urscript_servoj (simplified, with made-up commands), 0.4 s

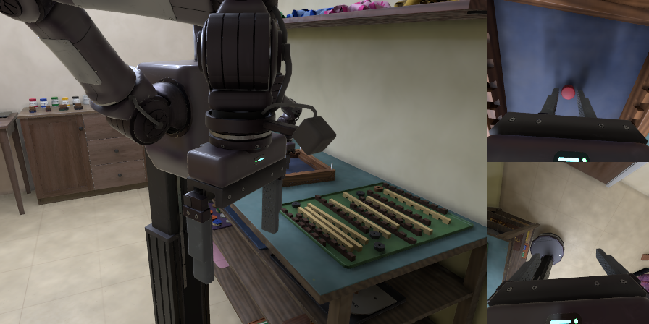R joints -13 138 20 105 -76 44 125, 433 -358 389, 0 0 -100, 0 -100 0, 110. L joints 94 130 -132 46 -58 24 72, -159 727 38, 0 0 -100, 86 -52 0, 35. Torso joints 826. Base. Camera 643 -622 608, -58 74 -34, 79 62 0
right: servoj([-0.2253, 2.4020, 0.3437, 1.8275, -1.3271, 0.7762, 2.1744])
right: rq_move(0)
left: servoj([1.6379, 2.2749, -2.2968, 0.8039, -1.0146, 0.4161, 1.2642])
left: rq_move(173)
set_torso([0.826])
set_base([0.000, 0.000, 0.0000])

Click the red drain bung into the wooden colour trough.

right: servoj([-0.2252, 2.4010, 0.3423, 1.8272, -1.3268, 0.7756, 2.1731])
left: servoj([1.6003, 2.2850, -2.2567, 0.8310, -1.0297, 0.4140, 1.2677])
set_base([0.000, 0.000, -0.0003])
